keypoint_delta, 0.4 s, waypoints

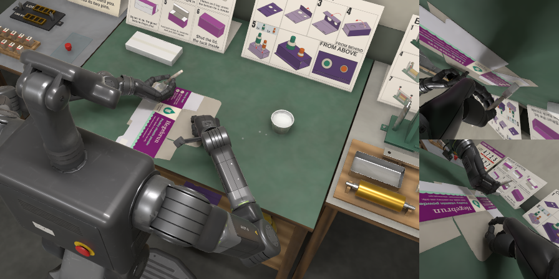R -17 1182 872, -9 98 19, -15 -20 97, 0, tips 32 78 95, 29 110 121, 5 40 64, -10 38 59, -22 37 54. L -121 1101 1048, 70 0 71, -54 -65 54, 8, tips 15 -34 124, 21 -58 125, 5 -57 125, -13 -51 121, -28 -54 110. Base. Camera 1976, 1 81 59, 100 -1 0

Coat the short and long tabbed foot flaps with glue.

R500502501500500496500501497t500500501i499495502m500500500r500500500l500500500 L475472507504505496495494504t502486496i500506498m500506497r500500500 B500500500
